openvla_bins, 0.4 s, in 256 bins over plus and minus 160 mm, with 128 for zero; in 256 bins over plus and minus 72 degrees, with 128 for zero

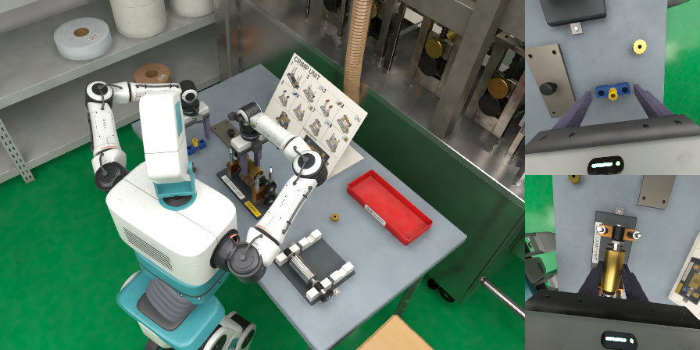R -41 -26 1711, -1 64 77, 80 -46 39, 44. L -263 -129 1892, 0 64 77, -80 46 -39, 100. Base. Camera 1422, 0 -64 -77

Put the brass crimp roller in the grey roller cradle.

128 92 84 128 128 128 67 133 95 82 128 128 128 198 128 128 128
